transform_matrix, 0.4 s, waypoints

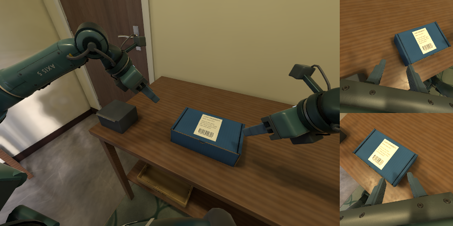R 420 -115 164, 46 36 -82, 63 -78 1, 50. L 462 199 186, 41 -41 -81, -70 -71 1, 50. Base. Head 18 39. Camera 111 26 421, 74 23 -63, 30 -95 0
right matrix: 0.631 0.627 0.456 0.420 0.517 -0.779 0.356 -0.115 0.578 0.011 -0.816 0.164; gripper: 0.050
left matrix: 0.580 -0.703 0.412 0.462 -0.569 -0.711 -0.414 0.199 0.584 0.006 -0.812 0.186; gripper: 0.050
base: 0.000 0.000 0.000
head: 0.306 0.680

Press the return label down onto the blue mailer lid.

right matrix: 0.735 0.438 0.517 0.402 0.359 -0.899 0.252 -0.181 0.575 0.000 -0.818 0.184
left matrix: 0.581 -0.703 0.410 0.462 -0.571 -0.711 -0.411 0.199 0.580 0.005 -0.814 0.187
